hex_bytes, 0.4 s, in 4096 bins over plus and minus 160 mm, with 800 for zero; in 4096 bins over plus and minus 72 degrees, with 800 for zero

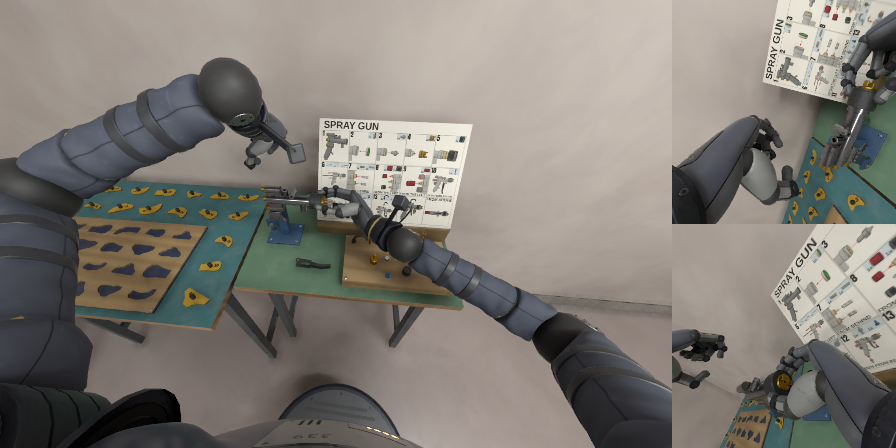R -37 374 414, -99 0 10, 10 3 99, 32, tips 20 23 124, 24 70 125, 5 69 125, -10 43 56, -22 42 51. L -164 271 443, -47 85 23, -44 0 -90, 18, tips 17 -24 106, 17 -70 107, 6 -43 75, -10 -40 66, -22 -39 60. Base. Camera 1394, 0 74 67, 100 0 0

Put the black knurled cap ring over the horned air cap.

80480F8367F47EFAF5D278008008008008008008007F4800800800800800800800800800800800800800D218008008008008008008008008008008008008008008007FF8007FF
